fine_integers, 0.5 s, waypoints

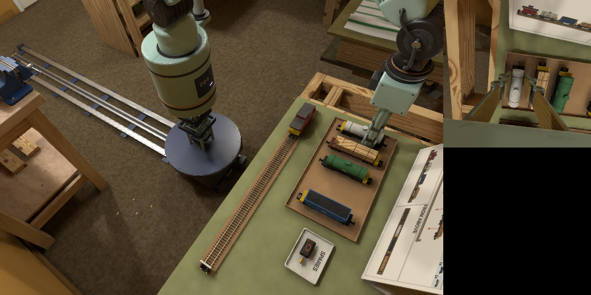R 857 -106 40, 0 0 -100, 2 -100 0, 33. Camera 849 -725 760, -39 41 -82, 82 56 -11
85731,-10617,3964,-31411,-306,19,3340

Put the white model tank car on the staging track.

83047,-12706,11031,-31008,-4757,15,2881
